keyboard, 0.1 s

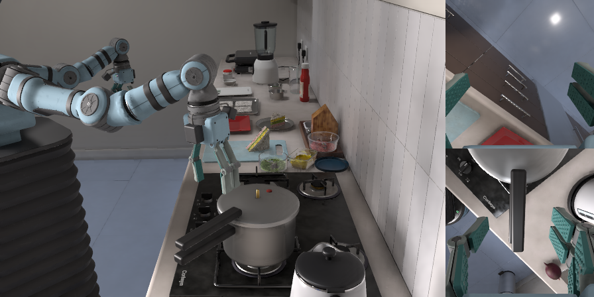R -36 418 859, 8 100 0, 74 -6 -67, 80. L -410 501 1748, 0 100 0, -66 0 75, 120. Camera 702, -2 38 93, 100 4 0

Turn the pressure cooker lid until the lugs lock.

esc
